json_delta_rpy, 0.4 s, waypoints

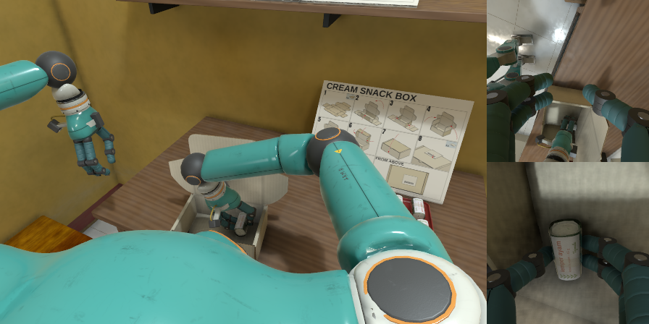R 465 -18 37, 19 -36 -91, 12 93 -34, 27, tips 0 -23 145, 12 21 147, -12 21 146. L 447 301 231, -1 -14 -99, 100 0 -1, 32, tips 0 25 145, 12 -24 146, -12 -24 146. Base. Camera -119 -118 676, 80 12 -59, 12 -99 -4

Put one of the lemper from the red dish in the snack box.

{"right": {"position": {"x": 0.3, "y": -0.5, "z": -4.2}, "grip": 0.10, "thumb": {"thumb_x": 0.0, "thumb_y": 7.8, "thumb_z": -2.2}, "index": {"index_x": 0.0, "index_y": -6.7, "index_z": -1.9}, "middle": {"middle_x": 0.0, "middle_y": -5.2, "middle_z": -1.4}}, "left": {"position": {"x": 0.0, "y": 0.1, "z": 0.0}, "grip": 0.26, "thumb": {"thumb_x": 0.0, "thumb_y": 0.3, "thumb_z": 0.1}, "index": {"index_x": 0.0, "index_y": -0.3, "index_z": 0.1}, "middle": {"middle_x": 0.0, "middle_y": -0.3, "middle_z": 0.1}}, "base": {"forward": 0.0, "left": 0.3, "turn_left": 0.0}}
